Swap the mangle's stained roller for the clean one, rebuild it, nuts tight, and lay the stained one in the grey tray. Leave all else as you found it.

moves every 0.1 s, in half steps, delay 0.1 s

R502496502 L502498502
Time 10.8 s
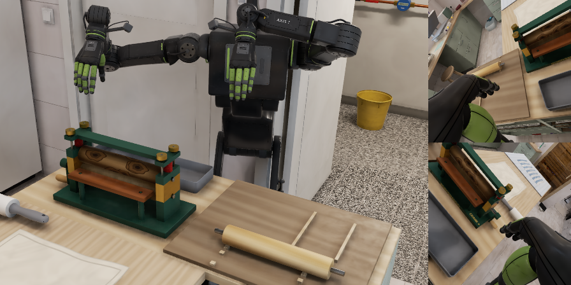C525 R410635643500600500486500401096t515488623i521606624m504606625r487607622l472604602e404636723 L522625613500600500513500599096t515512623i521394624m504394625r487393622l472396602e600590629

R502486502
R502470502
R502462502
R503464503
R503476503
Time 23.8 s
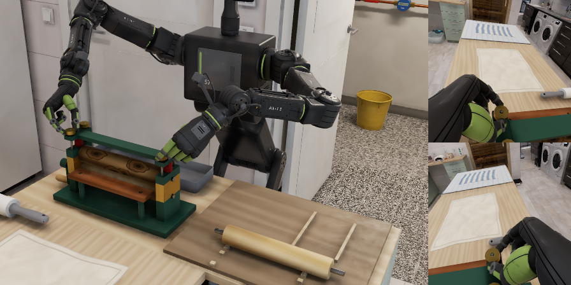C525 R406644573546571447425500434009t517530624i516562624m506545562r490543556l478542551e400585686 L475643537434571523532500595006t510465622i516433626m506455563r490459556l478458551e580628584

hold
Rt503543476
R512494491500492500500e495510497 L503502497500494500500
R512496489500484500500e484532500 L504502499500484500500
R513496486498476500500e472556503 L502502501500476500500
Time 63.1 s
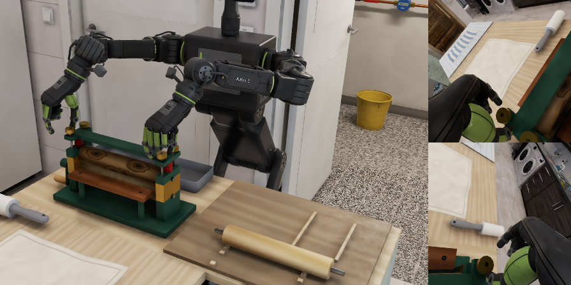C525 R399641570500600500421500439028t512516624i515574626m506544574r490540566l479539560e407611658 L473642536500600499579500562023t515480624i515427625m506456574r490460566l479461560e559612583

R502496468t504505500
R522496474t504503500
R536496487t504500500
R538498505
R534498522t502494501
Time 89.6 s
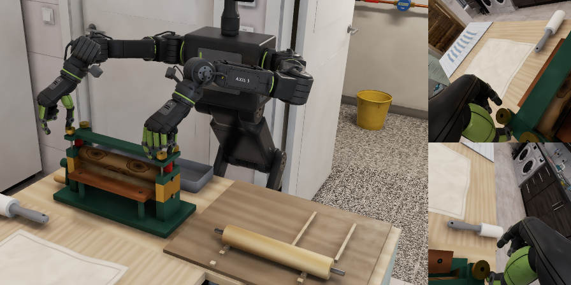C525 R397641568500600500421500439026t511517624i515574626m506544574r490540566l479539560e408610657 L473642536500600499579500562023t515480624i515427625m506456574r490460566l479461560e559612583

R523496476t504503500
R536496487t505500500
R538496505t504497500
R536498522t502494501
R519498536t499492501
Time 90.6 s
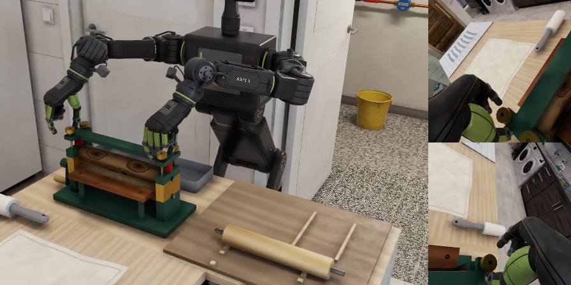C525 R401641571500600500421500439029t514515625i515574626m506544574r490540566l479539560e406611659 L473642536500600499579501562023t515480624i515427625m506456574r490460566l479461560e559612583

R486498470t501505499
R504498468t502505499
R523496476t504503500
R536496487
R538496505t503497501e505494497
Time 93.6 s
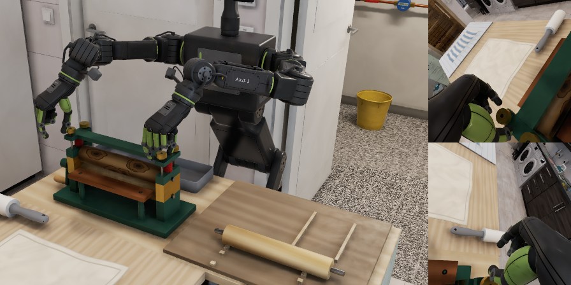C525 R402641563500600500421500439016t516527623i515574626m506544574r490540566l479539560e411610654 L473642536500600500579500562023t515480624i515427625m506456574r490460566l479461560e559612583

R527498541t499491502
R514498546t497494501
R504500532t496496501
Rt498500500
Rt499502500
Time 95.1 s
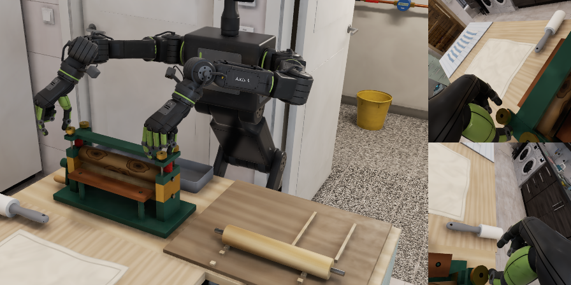C525 R397642566500600501421500439022t512522624i515574626m506544574r490540566l479539560e410610655 L473642536500600499579500562023t515480624i515427625m506456574r490460566l479461560e559612583

R536498487
R540498504t503496501
R536498522t501493501
R519498534t499491501
R501498539t497493500
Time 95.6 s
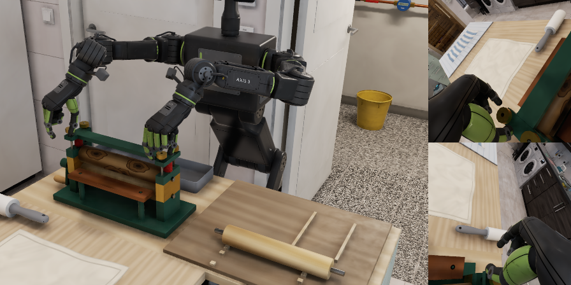C525 R406641565499600500421500439021t519523625i515574626m506544574r490540566l479539560e409610656 L474642536500600500579500562023t515480624i515427625m506456574r490460566l479461560e559612583

R483498531t496496500
R471498517t496499500
R467498498t497502500
R471498483t499504500
R487498472t501505499
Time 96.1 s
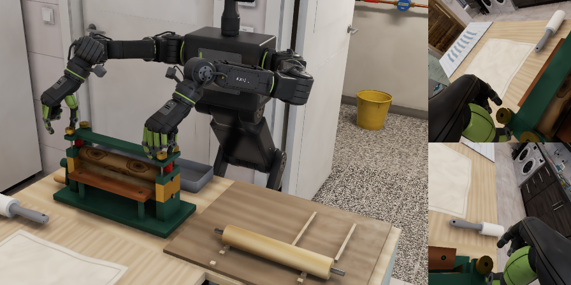C525 R399641570500600500421500439028t512515625i515574626m506544574r490540566l479539560e407611658 L473642536500600499579500562023t515480624i515427625m506456574r490460566l479461560e559612583

R504498468t503505499
R522498474t504504500e528492472
R537496484t505500500
R540496504t504497501
R536498522t502494501
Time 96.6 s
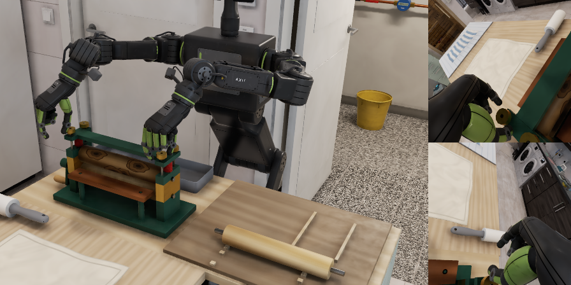C525 R402641563500600500421500439017t516527623i515574626m506544574r490540566l479539560e411610654 L473642536500600500579500562023t515480624i515427625m506456574r490460566l479461560e559612583

R519498534t499492501
R501498539t498494501
R481498532t496497500
R469500518
R467500498t497502500
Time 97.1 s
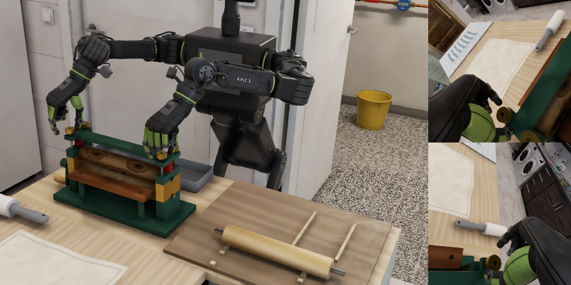C525 R403641570499600500421500439028t516515625i515574626m506544574r490540566l479539560e406611659 L474642536500600499579501562023t515480624i515427625m506456574r490460566l479461560e559612583

R471498483t499505500
R486498470t501505500
R502498468t503505500
R522496474
R535496485t505500500
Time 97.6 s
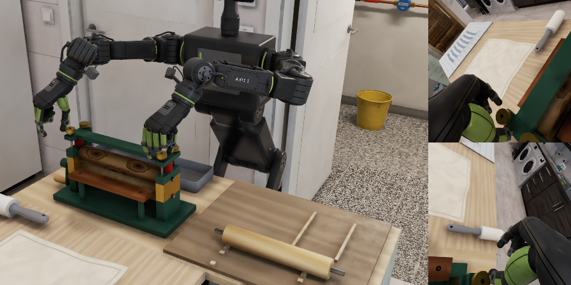C525 R398642565500600501421500439020t512523624i515574626m506544574r490540566l479539560e411611654 L473642536500600500579500562023t515480624i515427625m506456574r490460566l479461560e559612583

R540498504t504497500
R536498522t502494501e492496508
R519498536t499492501
R501496539t497494501
R483500531t496497500
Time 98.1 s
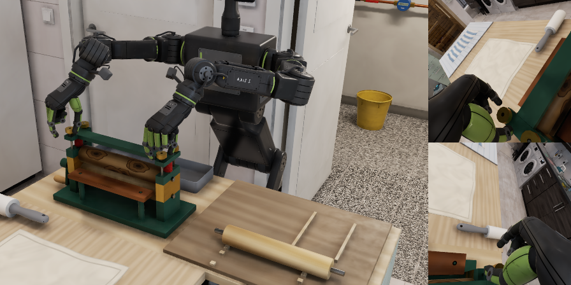C525 R406641567499600500421499439025t519519625i515574626m506544574r490540566l479539560e408610657 L474642536500600499579501562023t515480624i515427625m506456574r490460566l479461560e559611583

R469500518
R465498499t497502499
R471498483t499504499
R487498472t501505500
R504498468t503505500
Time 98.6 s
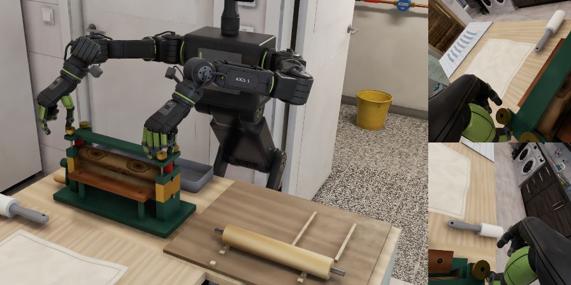C525 R398642568500600500421500439026t511518624i515574626m506544574r490540566l479539560e408611657 L473642536500600499579500562023t515480624i515427625m506456574r490460566l479461560e559612583

R522498474
R535498485t505500500
R540498504t505496501
R538498521t503493501
R521498536t500492501
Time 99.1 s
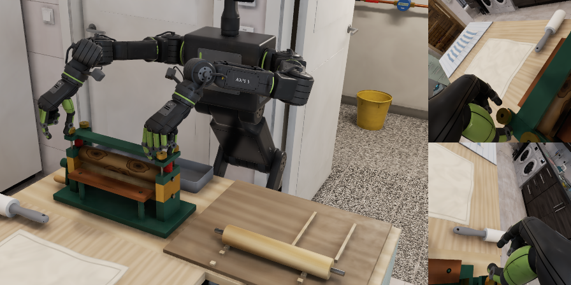C525 R404641564500600500421500439018t518525624i515574626m506544574r490540566l479539560e411610654 L474642535500600500579500562023t515480624i515427625m506456574r490460566l479461560e559612583

R501498539t498494501e477498524
R481498532t497497500
R469498518t497499500
R467498498t497502500
R471498483t498504500
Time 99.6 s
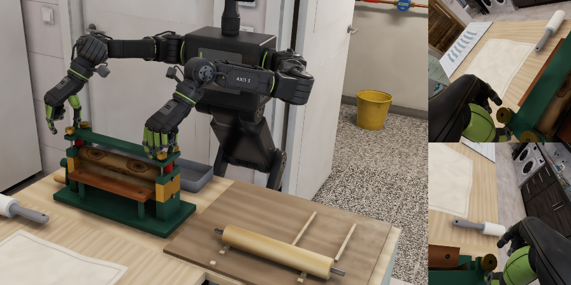C525 R401641571500600500421500439028t515515625i515574626m506544574r490540566l479539560e406610659 L474642536500600499579501562023t515480624i515427625m506456574r490460566l479461560e559612583

R486498470t500505500
R504498466t503506500
R522498474
R536498487t506501500
R540498504t505497500
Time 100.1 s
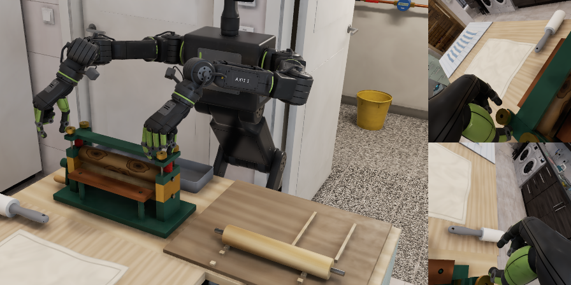C525 R399641563500600500421500439018t513526624i515574626m506544574r490540566l479539560e411610653 L473642536500600500579500562023t515480624i515427625m506456574r490460566l479461560e559612583

R539498523t503493501
R527498541t499491501
R514498546t498493501
R506500532t497496500
R503500512t498500500
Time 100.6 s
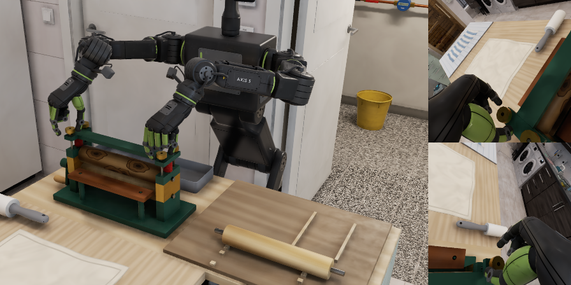C525 R406641570499600500421499439025t517519625i515574626m506544574r490540566l479539560e407611658 L474642536500600499579501562023t515480624i515427625m506456574r490460566l479461560e559611583

Rt498502500
hold
hold
hold
R480496503e499492504
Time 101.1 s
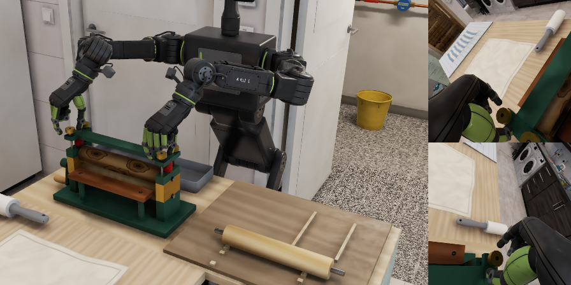C525 R407642571500600500421500439024t515520625i515574626m506544574r490540566l479539560e407611658 L474642536500600500579500562023t515480624i515427625m506456574r490460566l479461560e559612583

R461498501
R457498494
R467498482
R484498471t503505499
R504498466
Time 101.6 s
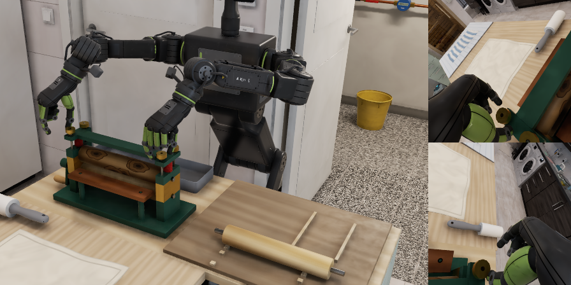C525 R398641568500600500421500439025t513519625i515574626m506544574r490540566l479539560e408610657 L473642536500600499579500562023t515480624i515427625m506456574r490460566l479461560e559612583

R522498474t504502500
R536498487
R539498507t502497501
R536498522t501494501
R519498534t498493501
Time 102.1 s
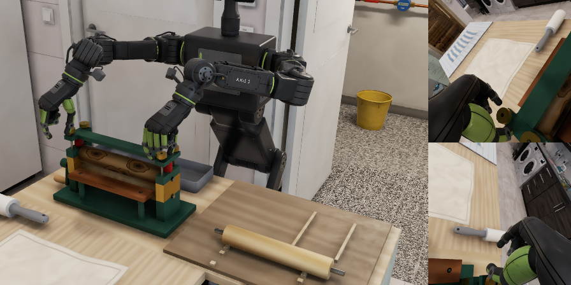C525 R404641564500600500421500439018t519525624i515574626m506544574r490540566l479539560e410610654 L474642536500600500579500562023t515480624i515427625m506456574r490460566l479461560e559612583

R501498539t497494500
R481498532t496497500
R469498516t496499500
R467498498t497502500
R471500483t499505500
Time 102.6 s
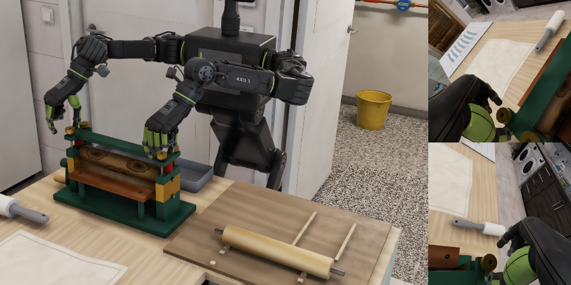C525 R401641571500600500421500439028t514515625i515574626m506544574r490540566l479539560e406611659 L474642536500600499579501562023t515480624i515427625m506456574r490460566l479461560e559612583

R487498472
R504498468t503504500
R522496474
R535496485t505500500
R540496504t504497500e505494497
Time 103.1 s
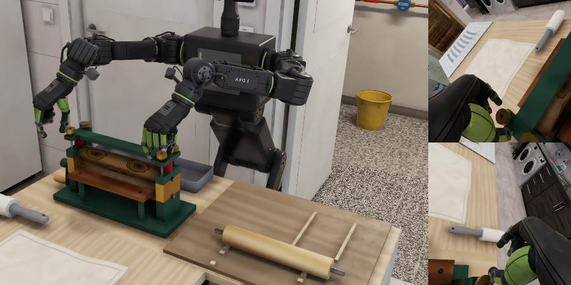C525 R400641563500600500421500439019t514525624i515574626m506544574r490540566l479539560e412610653 L473642536500600500579500562023t515480624i515427625m506456574r490460566l479461560e559612583

R536498522t502494500
R519498536t499492501
R502498541t497494500
R481498532t496497500
R469498516t497500500
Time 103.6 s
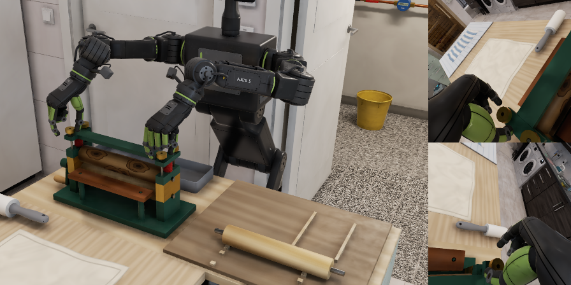C525 R405641569499600500421499439026t517517624i515574626m506544574r490540566l479539560e407610659 L474642536500600499579501562023t515480624i515427625m506456574r490460566l479461560e559612583

R467500498t498502500
R471498483t499504500
R487498472t501505500
R504498468
R522498474t504503500
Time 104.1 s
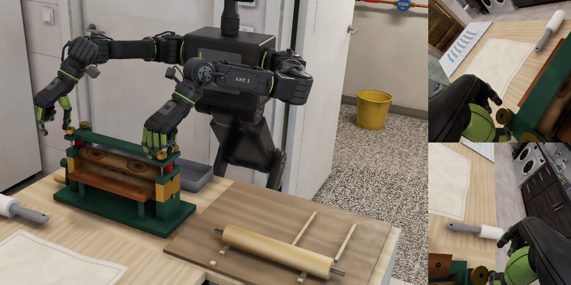C525 R397641566500600501421500439023t511520624i515574626m506544574r490540566l479539560e410610655 L473642536500600499579500562023t515480624i515427625m506456574r490460566l479461560e559612583

R536496487t505500501
R539496507t504497501
R536498522t502494501
R519498534t499492501e482498519
R501498539t497493500
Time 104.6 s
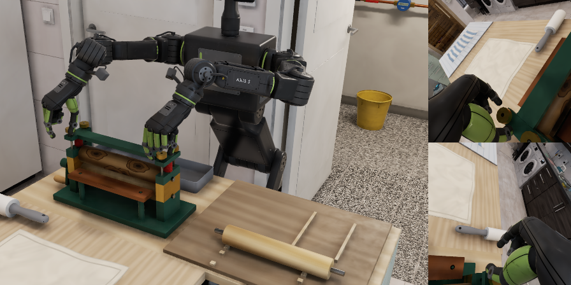C525 R406641565499600500421500439021t519523624i515574626m506544574r490540566l479539560e409610656 L474642536500600500579500562023t515480624i515427625m506456574r490460566l479461560e559611583

R481498532t496496500
R469500518t496499500
R467498500t497502500
R471498483t499505500
R486498470
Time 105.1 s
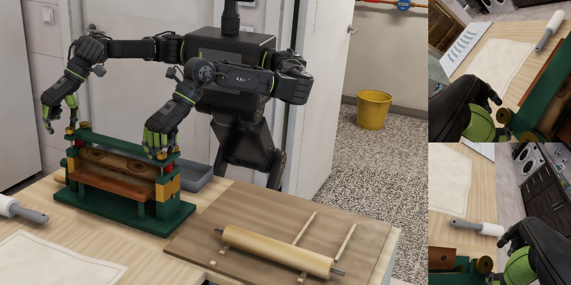C525 R399641570500600500421500439028t513516625i515574626m506544574r490540566l479539560e407610658 L473642536500600499579500562023t515480624i515427625m506456574r490460566l479461560e559612583

R504498468t503504500
R523498476t504503500
R536496487t505500500
R539496507t503497500
R536498522t502494500
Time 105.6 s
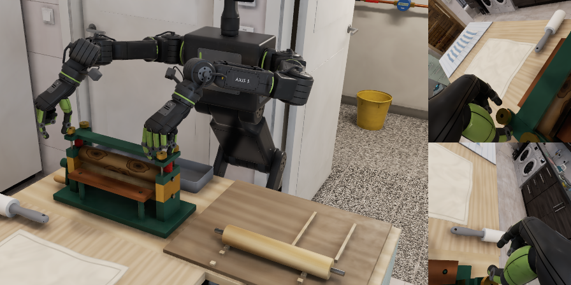C525 R402641563500600500421500439017t516527624i515574626m506544574r490540566l479539560e411610653 L473642536500600500579500562023t515480624i515427625m506456574r490460566l479461560e559611583

R519498534t499492501
R501498539t497493501
R481498532t496497500e481498521
R469500518t496500500e487496516
R467498500
